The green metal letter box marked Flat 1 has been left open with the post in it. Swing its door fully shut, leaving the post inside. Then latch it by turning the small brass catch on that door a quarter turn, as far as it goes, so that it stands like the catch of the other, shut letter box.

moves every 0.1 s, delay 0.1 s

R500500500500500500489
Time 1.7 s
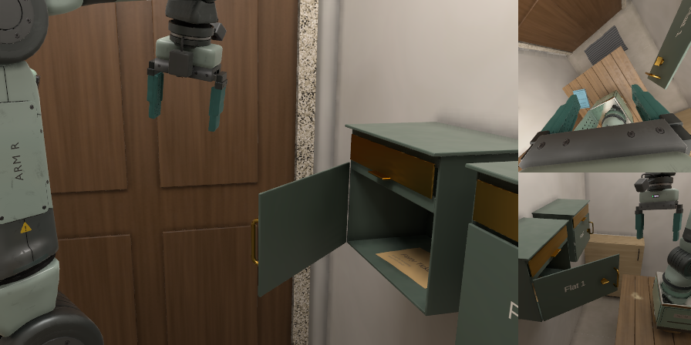C514 R471524442486597522597518482094e435488364

R504502502503500499500
R510506506507501497471
R518511510511501495500
R524514514515501493472
R529517516516501491500
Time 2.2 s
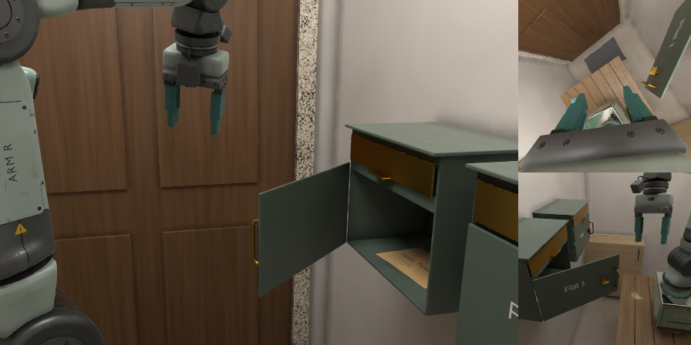C514 R478528446492593536598514484051e433488362

R531520517516501489461
R534525518515501487500
R537529516513502486473
R538535513509503485500
R535540508505503484500
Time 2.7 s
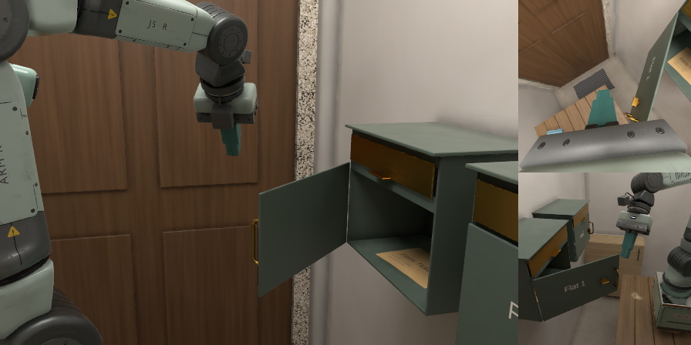C514 R496542454513582556598496483000e433488362

R530540503501503485500
R524536500498503487500
R515523499497502491500
R506510499
hold
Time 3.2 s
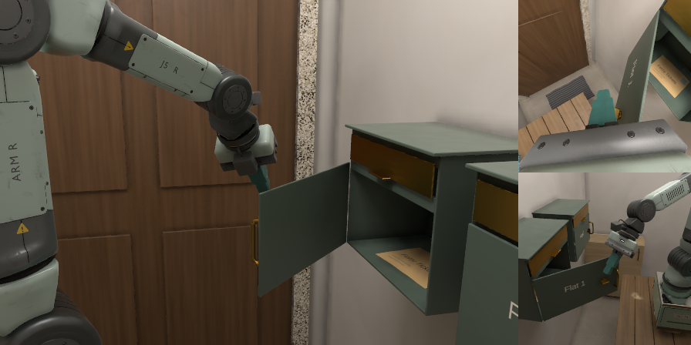C514 R506557455530578554595478479000e436488365

hold
R502500499500500499500
R513501491498499495500
R525501481496497490500
R537501473495496487500
R545501471494496485500
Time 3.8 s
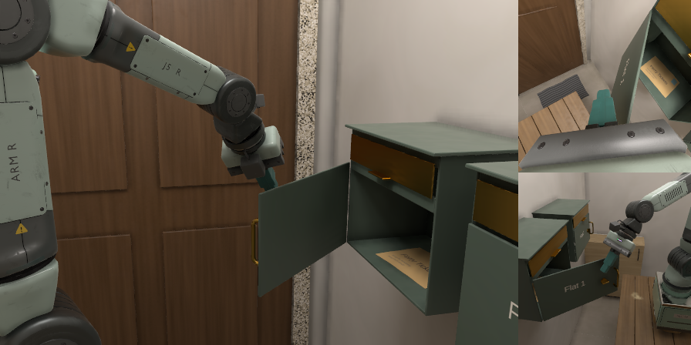C514 R513557450536577553593468483000e436488364

R552501473493496484500
R552500478493496484500
R554500483492496484500
R554500488492496484500
R549500494493496486500
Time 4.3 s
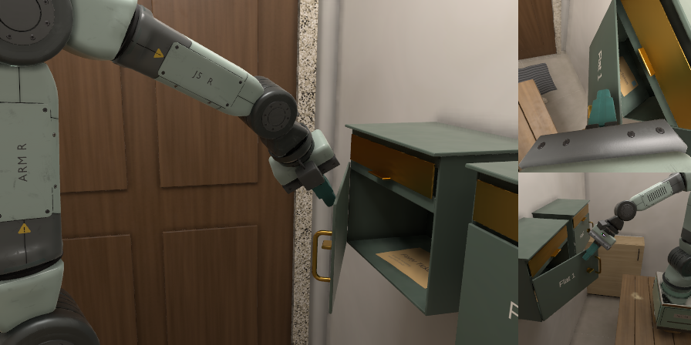C514 R537557438552572547583444494000e443488368

R541499498494497488500
R532499501496498491500
R525500502497499493500
R518500502498500496500
R512500502498500497500
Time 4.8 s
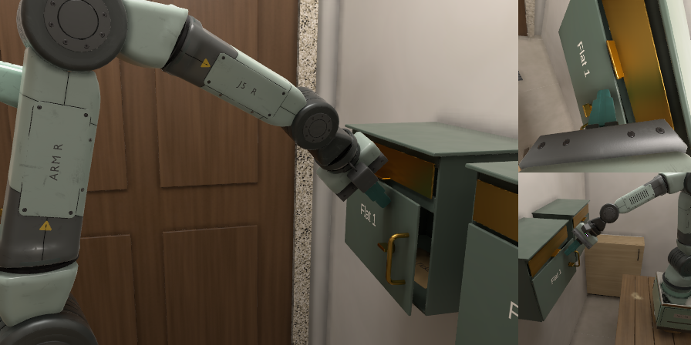C514 R559557437563565543570429505000e456490375

R506500501
R502500501
hold
hold
R498505499501501495500
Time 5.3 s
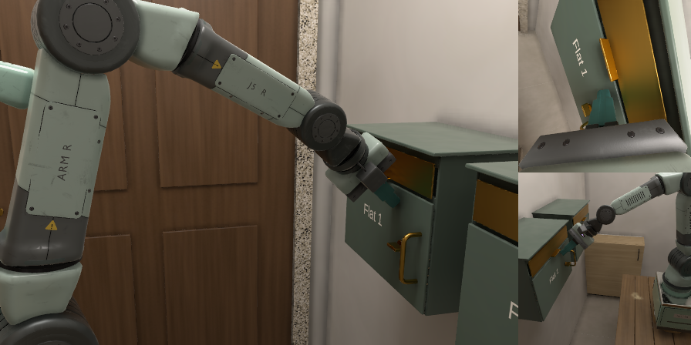C514 R561557438564564542569428505000e456490376

R495510497502502490510
R492517494502503487500
R491518493502503485520
R492519492502504484500e504501502
R493520492501505483510e511503506
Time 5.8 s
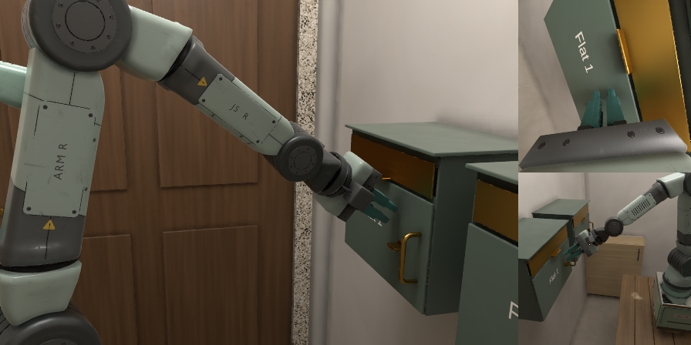C514 R558564435577548541553415501020e455490376

R495519491500506483500
R495517492500506483500
R496515492499506483500
R497512493498506483500
R497509494498506484500
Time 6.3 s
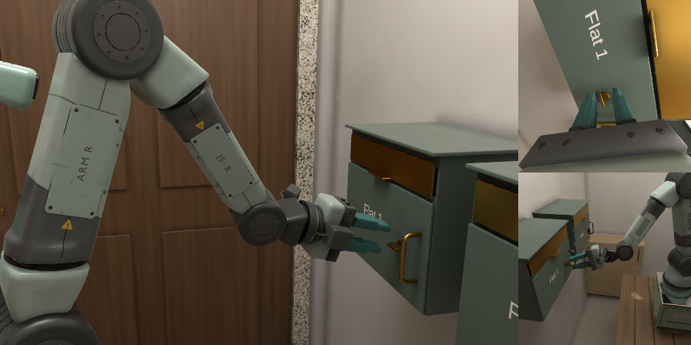C514 R555573431592523532525403497030e465494385

R498505494498507484500
R498502495498506486500
R498500497498505488500
R499499499499503493500
hold
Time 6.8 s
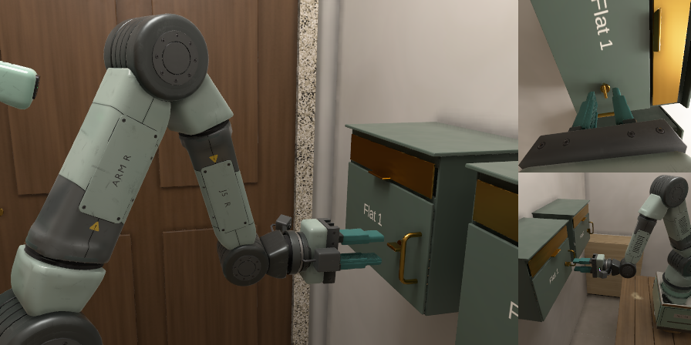C514 R554575429598501522501400500030e473500395

hold
R500500500
R502500500500500500496
R510501501
R519501503500500500490
R520501504
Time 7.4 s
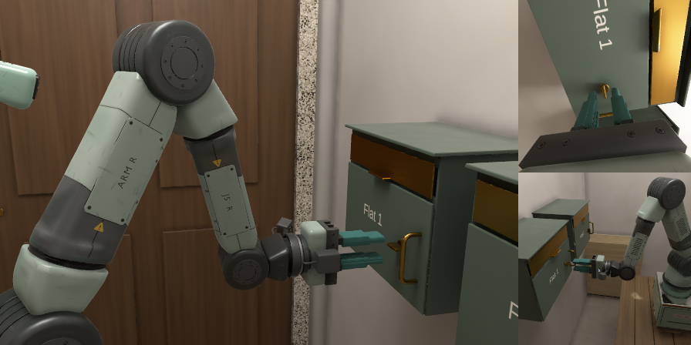C514 R556575429598500522500400500020e475501395

R516500503
R509500502
hold
hold
R500500499499500500480
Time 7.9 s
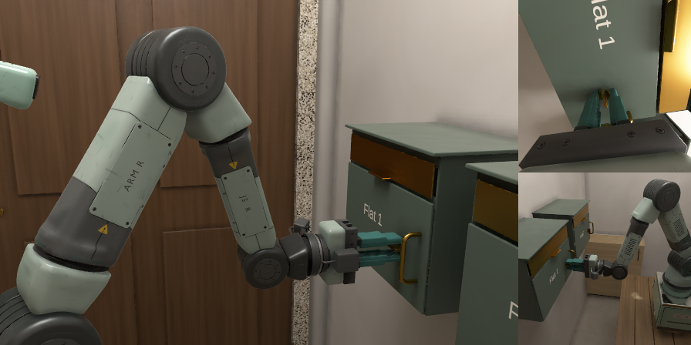C514 R562575430598500522500400500020e477502396

hold
hold
hold
R500500500498500500500
R500500500488500497500
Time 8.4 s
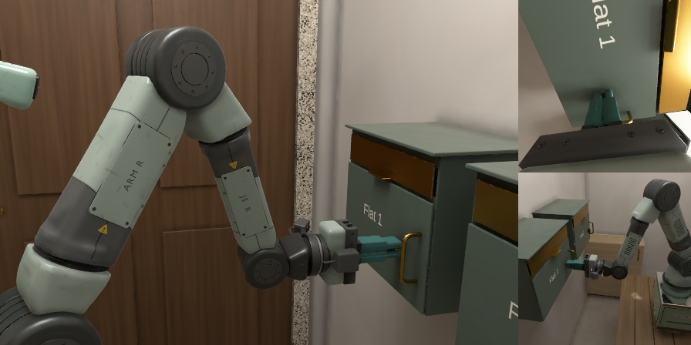C514 R562575430598500522500400501006e477502396

R500500500476500494500
R500500500463500492500
R500500500454500490500
R500500500450500489500
R500500500449500489500
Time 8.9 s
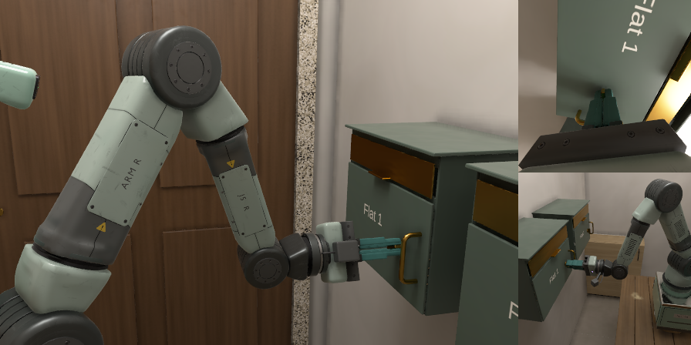C514 R562575430598500522488418555006e474502399

R500500500450500489500
R500500500452500489500e491502513
R500500500461501491500
R500500500470501493500
R500500500479500495500
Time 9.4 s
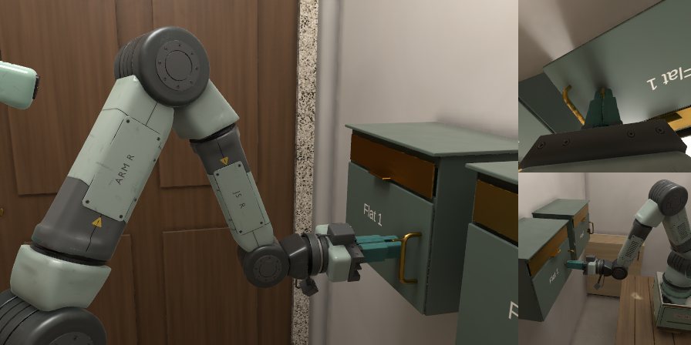C514 R562575430598500521479485597006e470502404

R500500500486500497500
R500500500493500498500
hold
hold
R500500500498500499520
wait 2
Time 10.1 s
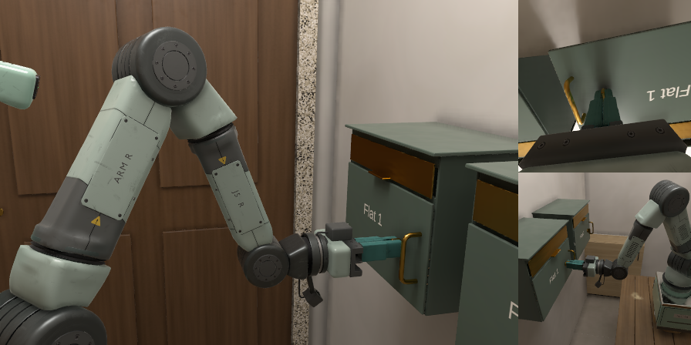C514 R562575430598500522478501598006e470502404

hold
hold
hold
R498500500499500500504
R490500498
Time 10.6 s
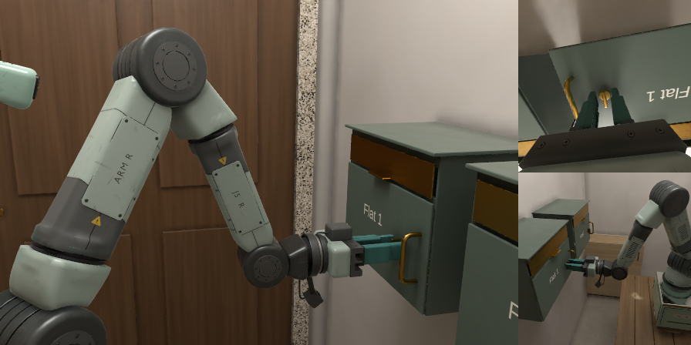C514 R562575430598500522478503598030e470503405

R479498495500500502518
R469495493500500505500
R462492492498500507540
R461490492497500510540
R465489492497501512532
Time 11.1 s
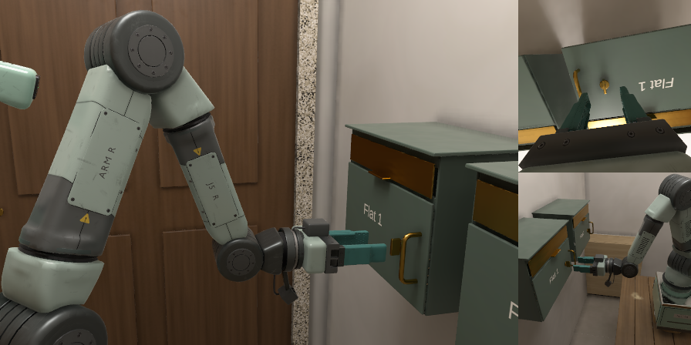C514 R548573427597507522478503598069e458494393

R478493496498500509500
R491498499
R499500500500500501500
hold
hold
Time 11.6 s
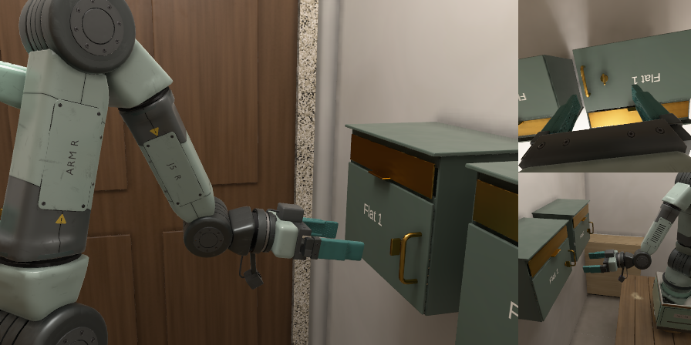C514 R540570425596518521478503598094e452491384

hold
hold
hold
hold
hold
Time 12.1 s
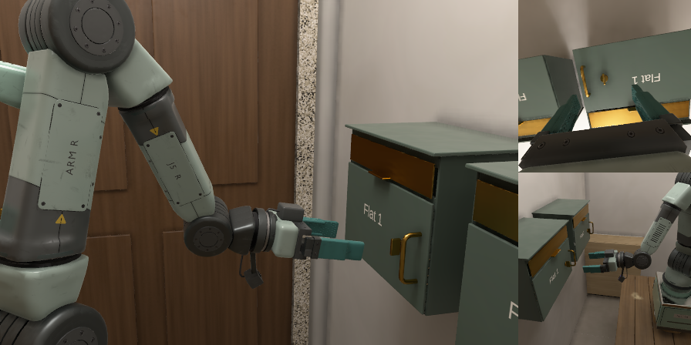C514 R540570425596518521478503598094e452491384

hold
hold
hold
hold
hold
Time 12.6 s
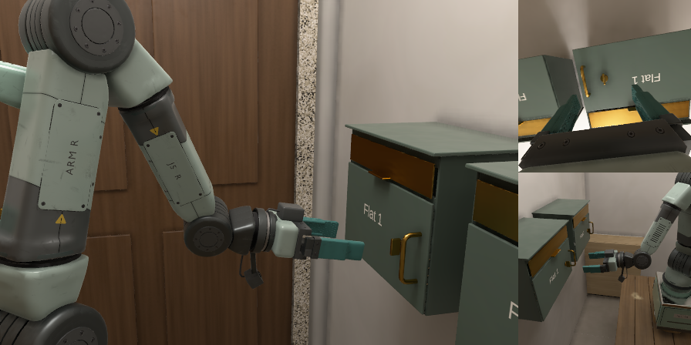C514 R540570425596518521478503598094e452491384

done
